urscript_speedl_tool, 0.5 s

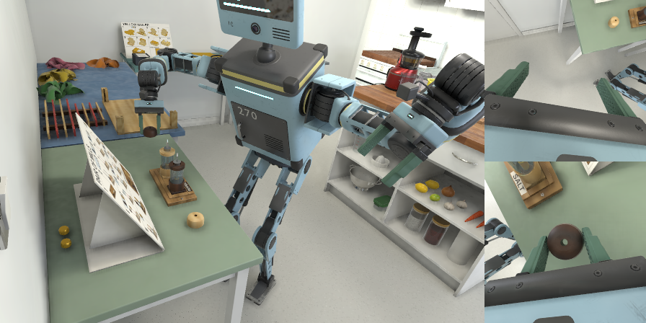R -311 562 1183, 12 88 -47, -97 0 -24, 53. L 302 289 561, -51 86 -3, -6 0 100, 110. Base. Camera 678, 5 49 87, 99 -11 0

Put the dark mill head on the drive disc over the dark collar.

speedl(in_tool([0.248, -0.072, -0.003, -0.02, 0.00, 0.00]), a=5) # right
rq_move(155) # right
speedl(in_tool([0.000, 0.000, 0.000, 0.00, 0.00, 0.00]), a=5) # left
rq_move(0) # left
set_base([0.000, 0.000, 0.000])
